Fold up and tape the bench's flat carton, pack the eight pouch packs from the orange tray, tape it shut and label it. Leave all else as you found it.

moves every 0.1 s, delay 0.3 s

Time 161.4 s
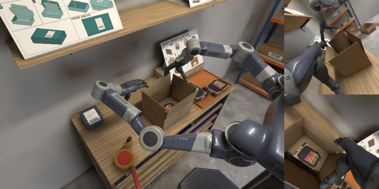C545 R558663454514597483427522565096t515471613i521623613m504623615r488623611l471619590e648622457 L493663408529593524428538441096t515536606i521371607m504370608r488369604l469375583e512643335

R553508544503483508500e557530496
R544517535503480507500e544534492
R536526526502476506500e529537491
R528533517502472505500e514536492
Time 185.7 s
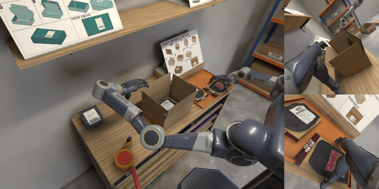C545 R653725499499600502439498579096t515471613i521623613m504623615r487624611l472618591e725662423 L493662408529593524428537441096t515536606i521371607m504370608r488369604l469375583e512643335

R501500499i500494504m500495503r500494504l500492505
Rt500503502i500493504m500499500r500495503l500492505
R501501499t500504502i500492504r500495503l500495503
Rt500504502i500492504r500495503l500495503
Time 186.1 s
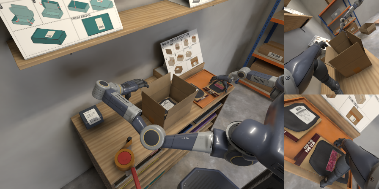C545 R653725499499600502438498579096t515475616i521617618m504617619r487617616l472609599e724662423 L493662408529593524428537441096t515536606i521371607m504370608r488369604l469375583e512643335

Rt500505501i500494502m500498501l499506497
Rt500507502i500493502m500496501r500498501
Rt500508503i500490504m500494503r500496501l499505497
R501500499t499509503i500489504l500501500
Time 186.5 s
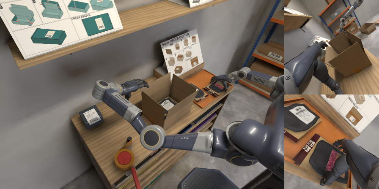C545 R653725499499600502438497579096t515478618i521613621m504616619r487611620l473599605e725663423 L493662408529593524428537441096t515536606i521371607m504370608r488369604l469375583e512643335

R501494499t498509503i500488505
R501471499t498510503i500487505e505483505
R500449499e508472506
R500461498t498512503i500485505r501495501e505479505
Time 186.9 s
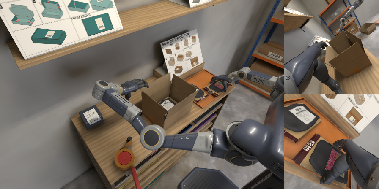C545 R653725499499600502438498579096t516481619i521614620m504613622r487611620l472603603e725662423 L493663408529593524428537441096t515536606i521371607m504370608r488369604l469375583e512643335

R500485498
Rt497513503i500484505m500496500
hold
hold
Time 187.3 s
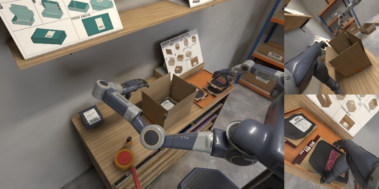C545 R653710499499600502438498579096t516481620i521614621m504613622r487612619l472604602e727654424 L494662408529593524428537441096t515536606i521371607m504370608r488369604l469375583e512643335

hold
R483473488498500502500
R464447477497500503500e495476517
R454439474497499502500e489468526
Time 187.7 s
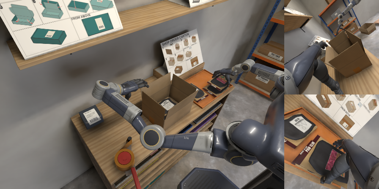C545 R653710499499600502438498579096t516482620i521613621m504612621r488612619l472604602e727654424 L493662408529593523428537441096t515536606i521371607m504370608r488369604l469375583e512643335

R450443477496499502500e481469532
R442451482496499501500e469470540
R436459486t497512503e457469544
R431464489498499500500e446471544 Le500499501
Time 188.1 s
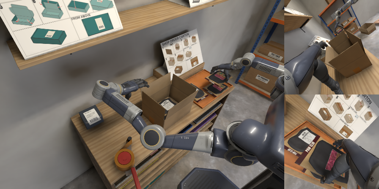C545 R637690491496600497438499579096t515482620i521613621m504612621r488612619l472604602e723642434 L494662408529593524428537441096t515536606i521371607m504370608r488369604l469375583e512643335

R429466490497499500500e438474539
R429470485498500499500e433476532
R431474477498500498500e432475523
R435483465498499497500e431478515
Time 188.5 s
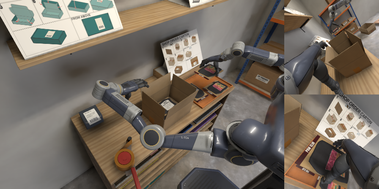C545 R613674485496600494437502578096t515481620i521613621m504612621r488612619l472604602e708632448 L493663408529593523428537441096t515536606i521371607m504370608r488369604l469375583e512643335

R438489455498499495500t498511502r500494502e429482508
R440493449497499494500e426486501
R440495447497499494500e424488492
R441497447498499494500e424492484
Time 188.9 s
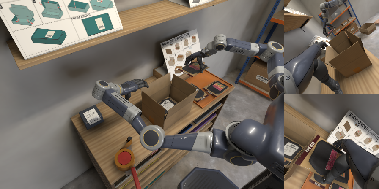C545 R579663473500599489437509577096t515481620i521613621m504612621r488612619l472604602e671620459 L493662408529593524428537441096t515536606i521371607m504370608r488369604l469375583e512643334

R445500449498499495500e429497478
R457513459498500496500e445504479
R471529471498500497500e461513484
R486547485e479524494
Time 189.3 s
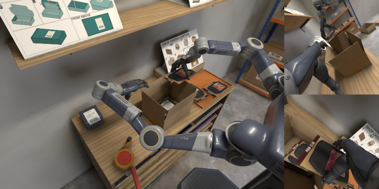C545 R553661450510598485438518576096t515482620i521613621m504613621r488612619l472604602e638616453 L493663408529593524428537441096t515536606i521371607m504370608r488369604l469375583e512643334

R496561495e492531501
R501566500e498532503
R502566500t498509502i499484505m501496501r500492502e498534502
R502564500e497535499
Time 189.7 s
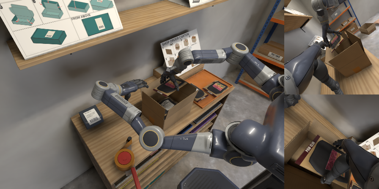C545 R542677439515597483439523576096t515482620i521613621m504613621r488612619l472604602e628624449 L493663407529593524428537441096t515536606i521371607m504370608r488369604l469375583e512643334

R501560499e495533496
R501545499e496523496
R502528500
R502512501
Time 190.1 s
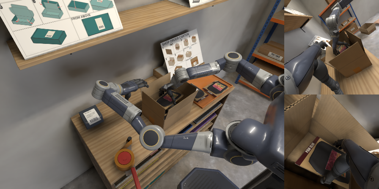C545 R542702440514597483438523576096t516482620i521613621m504613621r487611619l472604602e627635449 L493662408529593524428537441096t515536606i521371607m504370608r488369604l469375583e512643334

hold
hold
hold
hold
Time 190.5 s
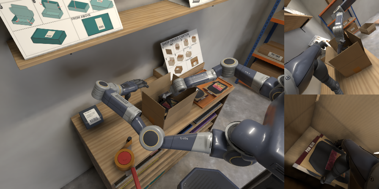C545 R541717439514598483438522575096t516482620i521613621m504612621r487611619l472604602e626642448 L493663408529593524428537441096t515536606i521371607m504370608r488369604l469375583e512643334

hold
R503500500
hold
R502500500500500499500
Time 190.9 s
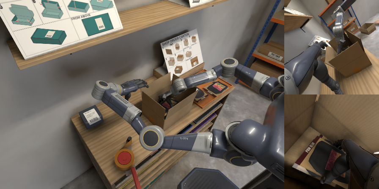C545 R541717439514598483438522576096t516482620i521613621m504612621r487611619l472604602e626642448 L493663408529593524428537441096t515536606i521371607m504370608r488369604l469375583e512643334

hold
hold
Rt497507502i500488504m501497501r501495502
Rt499502501i500496502m500499501r500498501
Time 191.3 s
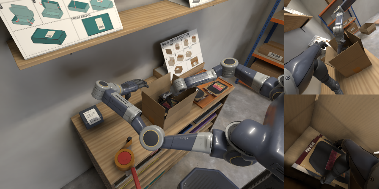C545 R542717440514597483438522576096t516482620i521613621m504612621r487611619l472604602e626642448 L493663408529593524428537441096t515536606i521371607m504370608r488369604l469375583e512643334

Rt500499499i500501499m500501499r500501499l500501499
Rt500498498i500502498m500502498r500502498l500502498
Rt498497498i500503498m500503497r500503498l500504497
Rt504496498i500504498m500505497r500504497l500505497
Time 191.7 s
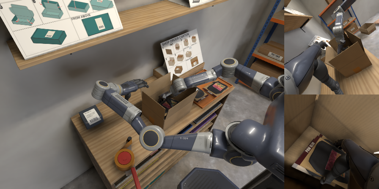C545 R542717440514597483439523576096t516480619i521614620m504613621r487612619l472604602e626642448 L493663408529593524428537441096t515536606i521371607m504370608r488369604l469375583e512643334

Rt502493496i500509494m500508495r500509494l500511492
Rt499494496i500506494r500508494l499510492
Rt496496497i500504497l499507493
Rt498498498i500501499
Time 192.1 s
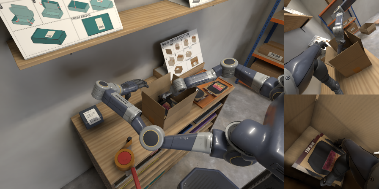C545 R542717440515597483439523576096t518475616i521619617m504619617r487618615l472612597e626642448 L493663408529593524428537441096t515536606i521371607m504370608r488369604l469375583e512643334

Rt500499499l500502498
Ri500499500
R502498500
R502492500
R502484500
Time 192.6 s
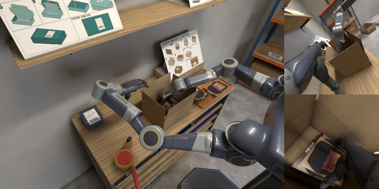C545 R542717440515597483439523576096t515470613i521623613m504623615r487623611l472617593e626642448 L493663408529593524428537441096t515536606i521371607m504370608r488369604l469375583e512643334

R502469499
R501452499e503477503
R501436500e502467502 Le501499503
R502425500e502463500
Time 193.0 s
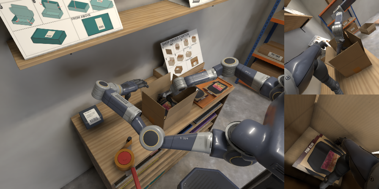C545 R542714440515597483439523576096t515470613i521622613m504623615r487623611l471618591e627641449 L493663408529593524428537441096t515536606i521371607m504370608r488369604l469375583e512643334

R503422500e503464498
R506425503500501500500e503464496
R518442514501504501500e516473503
R532462527501508503500e530482511
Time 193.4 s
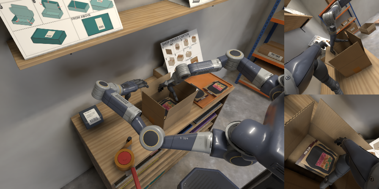C545 R542687440514598483439522576096t515470613i521622613m504623615r487623611l471618591e628628450 L493663408529593524428537441096t515536606i521371607m504370608r488369604l469375583e512643334

R547483541502512504500e547491518
R557497550503514504500e558498519
R561503552503515505500e562502515
R561504551503516505500e560504509
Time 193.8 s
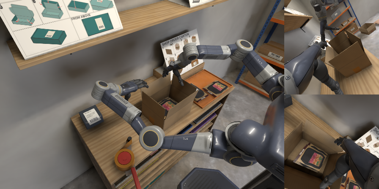C545 R549662446511598484443520580096t515470613i521622613m504623615r487623611l471618591e636615451 L493663407529593524428538441096t515536606i521371607m504370608r488369604l469375583e512643334

R556506547503517504500e552504503
R549510541503518502500e540513502
R540519532503522501500e523517502
R532528525502526500500e511511501
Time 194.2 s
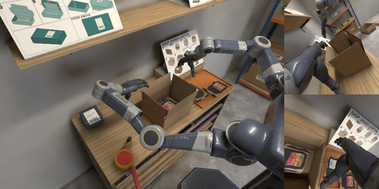C545 R574662468500599487461512591096t515470613i521622613m504623615r487623611l471618591e663615458 L493663408529593524428537441096t515536606i521371607m504370608r488369604l469375583e512643334

R525535517502528498500
R519538511502530497500
R514538506502531497500
R512537504502531497500e475516503
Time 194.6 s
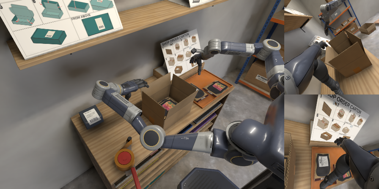C545 R593672485494600492499508600096t515470613i521622613m504623615r487623611l471618591e675621459 L493663408529593524428537441096t515536606i521371607m504370608r488369604l469375583e512643334

R512537503502531496500
R511536503502532496500
R510535502502531496500
R510532501502529496500
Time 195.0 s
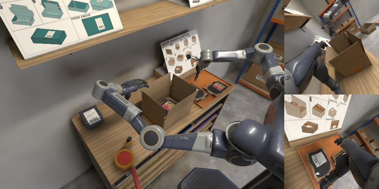C545 R598687488495600497539505592096t515470613i521622613m504623615r487623611l471618591e669626460 L493663408529593524428537441096t515536606i521371607m504370608r488369604l469375583e512644334

R507519500502518498500e482513498
R503506499
R501500499500500500500
hold
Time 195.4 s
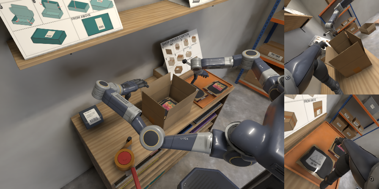C545 R603704489501600501579498562096t515470613i521622613m504623615r487623611l471618591e656638460 L493663408529593524428537441096t515536606i521371607m504370608r488369604l469375583e512644334

hold
hold
hold
R500499500
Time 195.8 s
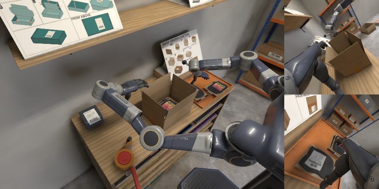C545 R603704489501600501580498561096t515470613i521622613m504623615r487623611l471618591e656638460 L493663408529593524428537441096t515536606i521371607m504370608r488369604l469375583e512644334

hold
R500499499
hold
hold
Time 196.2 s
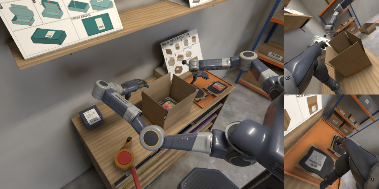C545 R603704490501600501579498561096t515470613i521622613m504623615r487623611l471618591e656638460 L493663408529593524428537441096t515536606i521371607m504370608r488369604l469375583e512644334

hold
R502520500500501500500
R503540501500502500500
R503546501500503500500e491524495
R502540501e489519495
